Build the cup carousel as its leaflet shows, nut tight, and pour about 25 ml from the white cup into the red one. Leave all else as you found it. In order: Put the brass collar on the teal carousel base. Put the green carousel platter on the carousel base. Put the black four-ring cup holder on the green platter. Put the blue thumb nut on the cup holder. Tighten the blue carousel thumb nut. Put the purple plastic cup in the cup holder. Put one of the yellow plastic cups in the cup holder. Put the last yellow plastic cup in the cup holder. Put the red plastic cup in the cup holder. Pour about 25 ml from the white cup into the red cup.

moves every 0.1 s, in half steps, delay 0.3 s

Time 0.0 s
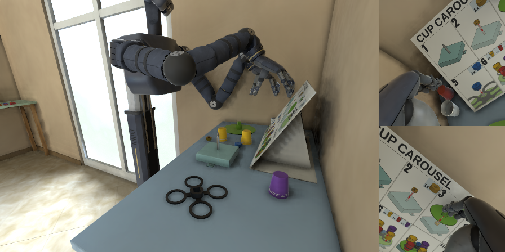C518 R577525420500600500586500450096t515488623i521606624m504606625r487607622l472604602e494500385 L595534482500600500414500550096t515512623i521394624m504394625r487393622l472396602e540550523

hold
R500494500 L500496500
R500482500e500484500 L500484500e500484500
R500468500e500468500 L500468500e498466500
R500456502e500456500 L498454500e500456500
R498448502e502452500 L498446502e507452497
R498448500e502454500 L500448502e507454497
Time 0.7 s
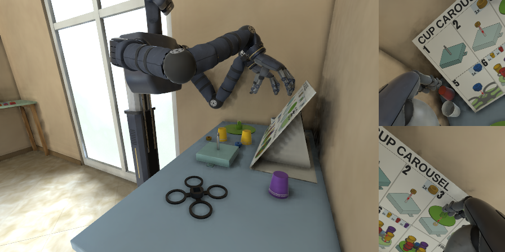C518 R577520420500600500586500450096t515488623i521606624m504606625r487607622l472604602e494496385 L595529482500600500414500550096t515512623i521394624m504394625r487393622l472396602e540547523

R500458500e500458500 L500458500e500458500
R500460500e500458500 L500460500e500458500
R500460500e500458500 L500460500e500460500
R500460500e500460500 L500460500e500460500
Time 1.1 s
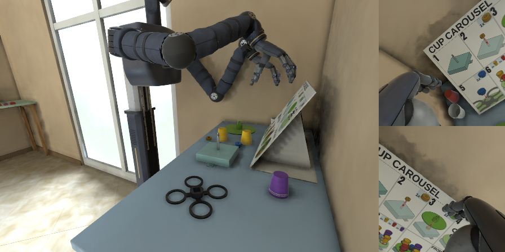C518 R577510420500600500586500450096t515488623i521606624m504606625r487607622l472604602e494486385 L594519482500600500414500550096t515512623i521394624m504394625r487393622l472396602e541536523

R500462500e500462500 L500462500e498462502
R500472500e498468500 L500472500e493466505
R500486500e498482500 L500486500e491480505
hold
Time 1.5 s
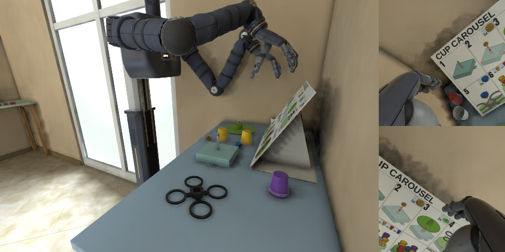C518 R577501420500600500586500450096t515488623i521606624m504606625r487607622l472604602e494477385 L594510482500600500414500550096t515512623i521394624m504394625r487393622l472396602e541528523

hold
hold
hold
hold
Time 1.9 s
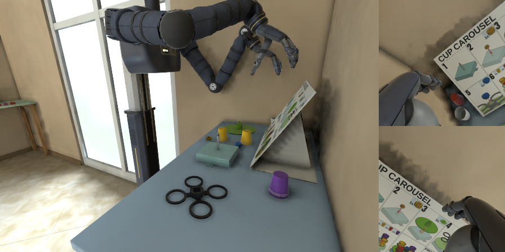C518 R577500420500600500586500450096t515488623i521606624m504606625r487607622l472604602e494475385 L594509482500600500414500550096t515512623i521394624m504394625r487393622l472396602e539525523

B501500495
B502500485
B503500472
R499500496 L499500496 B505500461
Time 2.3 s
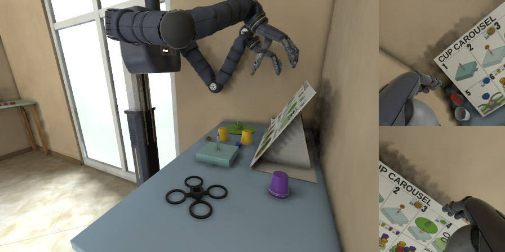C518 R577500419500600500586500449096t515488623i521606624m504606625r487607622l472604602e494475385 L595509481500600500414500551096t515512623i521394624m504394625r487393622l472396602e540525523

R497500495 B507500450
R497500495 L499500496 B508500441
B509499434
L498498498 B510499429
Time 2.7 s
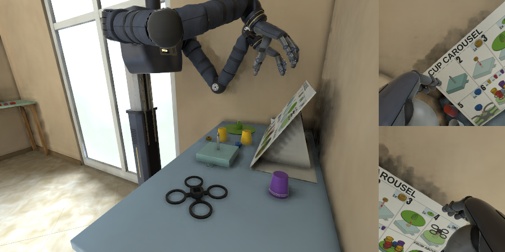C518 R567500402500600500579500438096t515488623i521606624m504606625r487607622l472604602e482475380 L593509460500600500421500562096t515512623i521394624m504394625r487393622l472396602e543525512

B510499426
B510499424
L498500500 B510499425
B510499428
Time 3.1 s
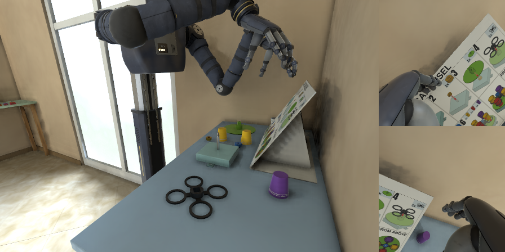C518 R549500379500600500565500424096t515488623i521606624m504606625r487607622l472604602e459475373 L585509431500600500435500576096t515512623i521394624m504394625r487393622l472396602e547525489

B509499433
B508499440
B507500449
L501498504 B506500458
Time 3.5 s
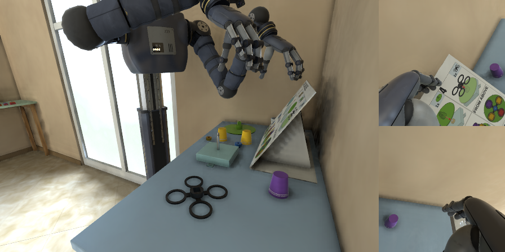C518 R520500355500600500545500411096t515488623i521606624m504606625r487607622l472604602e434475372 L568509397500600500455500589096t515512623i521394624m504394625r487393622l472396602e545525465

B505500469
L504500503 B503500481
R504500503 B501500492
L503500505 B500500493
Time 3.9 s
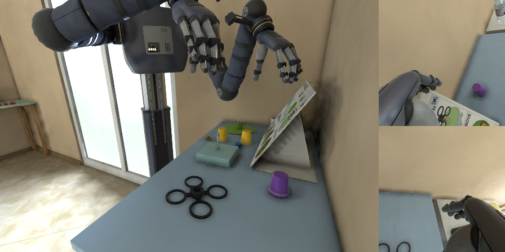C518 R505500348500600500535500406096t515488623i521606624m504606625r487607622l472604602e419475374 L558509384500600500465500594096t515512623i521394624m504394625r487393622l472396602e542525451

R504498503 B499500486
B499500475
R494500499 L494498497 B500500465
B501500456
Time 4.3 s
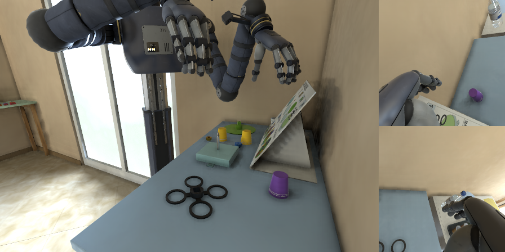C518 R500500346500600500531500405096t515488623i521606624m504606625r487607622l472604602e416475375 L554509381500600500469500595096t515512623i521394624m504394625r487393622l472396602e541525449

B500500448
B500500441
R500498502 B500500435
R498498502 L498498502 B500500430
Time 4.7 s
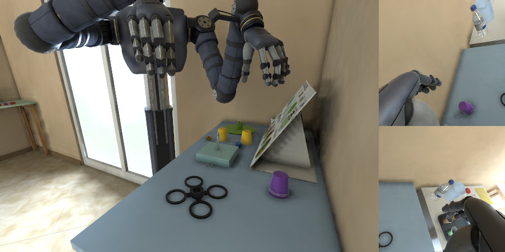C518 R482500342500600500519500402096t515488623i521606624m504606625r487607622l472604602e401475381 L540509369500600500481500598096t515512623i521394624m504394625r487393622l472396602e535525438

L496500499 B500500426
B500500423
B500500421
R500498502 B500500420
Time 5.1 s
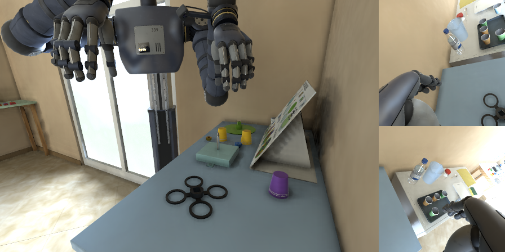C518 R446500340500600500495500400096t515488623i521606624m504606625r487607622l472604602e379475396 L508509353500600500505500600096t515512623i521394624m504394625r487393622l472396602e522525423

B500500421
B500500424
B500500428
B500500432
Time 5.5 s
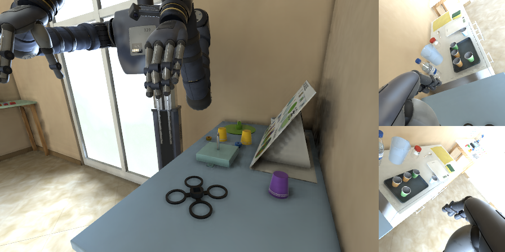C518 R414500347500600500474500403096t515488623i521606624m504606625r487607622l472604602e359475418 L478509346500600500526500597096t515512623i521394624m504394625r487393622l472396602e504525410

B500500438
B500500445
R502500500 B500500453
B500500461
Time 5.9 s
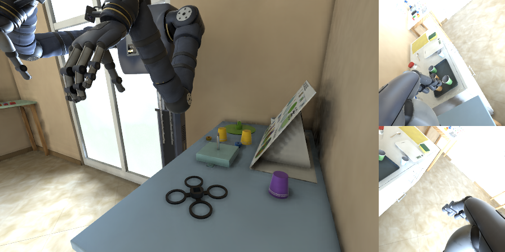C518 R385500359500600500454500411096t515488623i521606624m504606625r487607622l472604602e346475441 L447509345500600500546500589096t515512623i521394624m504394625r487393622l472396602e486525402

R502500498 L504500499 B500500471
B500500480
R504500499 B500500490
R505498497 L504500499 B503500497
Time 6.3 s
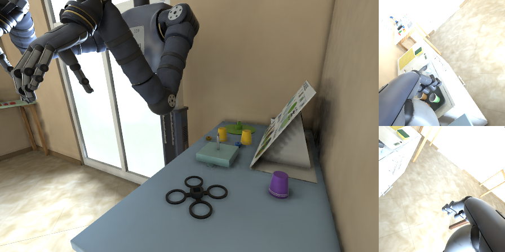C518 R368500370500600500443500418096t515488623i521606624m504606625r487607622l472604602e341475455 L429509348500600500557500582096t515512623i521394624m504394625r487393622l472396602e475525400

B512500501
B524500501
R495506495 B536500501
B545500501
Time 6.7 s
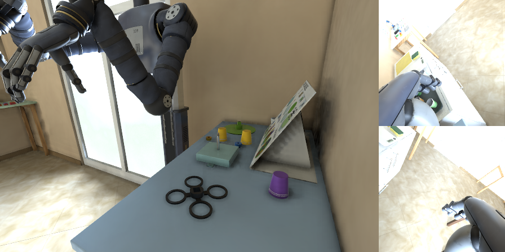C518 R366499369500600500442499418096t515488623i521606624m504606625r487607622l472604602e339475455 L426508346500600500558501582096t515512623i521394624m504394625r487393622l472396602e473525397

B553500501
B559500501
B562500501
R500500498 B561500500
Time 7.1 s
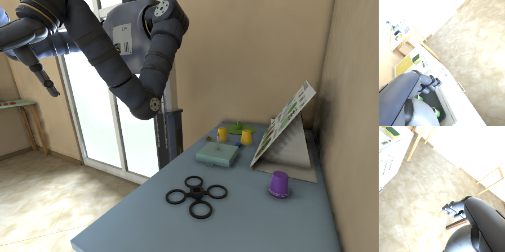C518 R356500354500600500442500418096t515488623i521606624m504606625r487607622l472604602e328475440 L415509331500600500558500582096t515512623i521394624m504394625r487393622l472396602e462525382

L498500500 B559500500
B556500500
B549500500
B539500500
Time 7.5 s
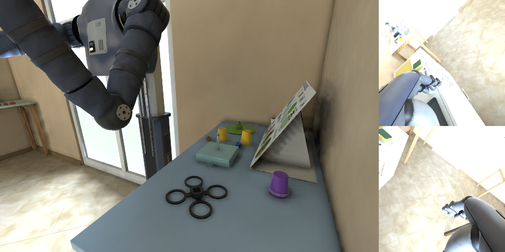C518 R340500331500600500442500418096t515488623i521606624m504606625r487607622l472604602e313475417 L400509309500600500558500582096t515512623i521394624m504394625r487393622l472396602e446525360

B529500500
B518500500
B506500501
B500500504
